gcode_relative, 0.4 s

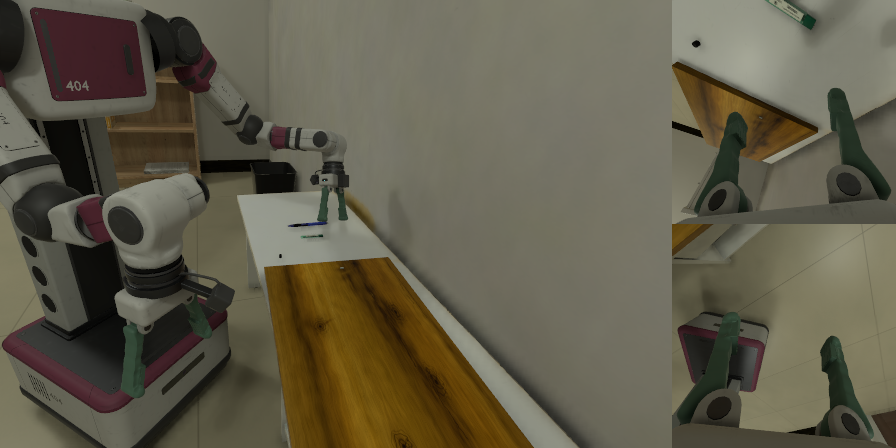R 467 -212 129, 0 0 -100, 0 -100 0, 100. L 423 400 95, 23 -32 -92, 16 94 -29, 100. Camera 798 -448 510, -36 83 -43, 90 43 7

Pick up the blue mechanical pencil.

T1 G91 G1 X-0.6 Y-0.2 Z-8.5
T2 G91 G1 X0.5 Y0.1 Z-8.4
